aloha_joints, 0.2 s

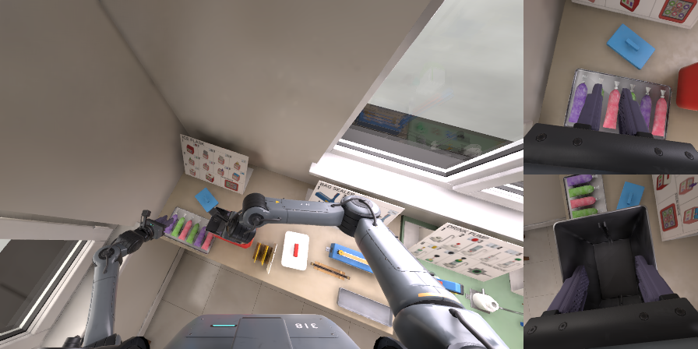R joints 46 9 -87 103 -62 -49 -90, 284 140 372, 14 39 -91, 94 -34 0, 67. L joints -24 24 26 82 -49 -22 -170, 322 469 209, 50 -18 -85, -34 -94 0, 26. Torso joints 716. Base. Head 0 69. Camera 216 0 1103, 36 0 -93, 0 -100 0
[-0.425, 0.415, 0.445, 1.434, -0.854, -0.377, -2.970, 0.27, 0.805, 0.151, -1.520, 1.801, -1.084, -0.856, -1.562, 0.71, 0.716, 0.000, 0.000, 0.000, 0.001, 1.199]

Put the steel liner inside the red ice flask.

[-0.423, 0.415, 0.445, 1.432, -0.853, -0.376, -2.971, 0.27, 0.784, 0.160, -1.537, 1.769, -1.014, -0.858, -1.636, 1.00, 0.716, 0.000, 0.000, 0.000, 0.002, 1.199]
